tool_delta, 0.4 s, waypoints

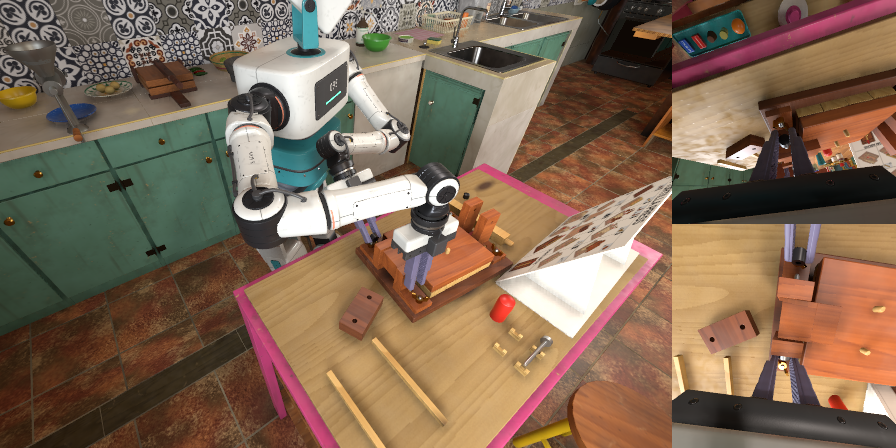R 185 583 444, 3 100 -5, 88 0 48, 21. L 101 590 594, 42 70 -57, 86 -12 49, 19. Base. Camera 678, 1 68 73, 100 -1 0

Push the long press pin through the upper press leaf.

R500500500500500500479 L498500502500500500481 B500500500
